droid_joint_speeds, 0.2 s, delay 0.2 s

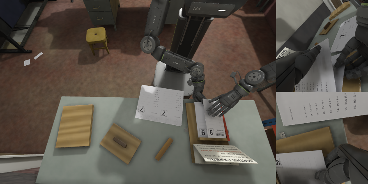R joints 32 16 -72 94 2 -56 -141, 507 74 779, 80 59 -12, -2 -17 -98, 0, tips 13 36 105, 18 46 106, 4 43 105, -11 40 102, -23 40 92. L joints 100 38 -145 106 165 17 -64, 508 127 811, 11 -11 -99, -72 68 -16, 26, tips 47 -87 63, 22 -121 81, 3 -129 86, -15 -122 82, -33 -102 74. Torso joints 711. Base. Camera 795 -216 1484, -40 -11 -91, -18 98 -4

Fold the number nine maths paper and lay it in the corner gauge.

[0.15, -0.10, 0.03, -0.12, 0.51, -0.29, -0.16, 1.00, -0.001, -0.020, 0.005, 0.002, 0.021, 0.006, 0.000, 0.010, 0.005, -0.003, 0.009, 0.001, 0.000, 0.010, 0.000, -0.04, -0.02, 0.01, -0.03, -0.05, 0.02, 0.05, 0.68, 0.000, 0.000, 0.000, 0.000, 0.000, 0.000, 0.000, 0.000, 0.000, 0.000, 0.000, 0.000, 0.001, 0.011, 0.010, 0.000, 0.000, 0.000, 0.00]
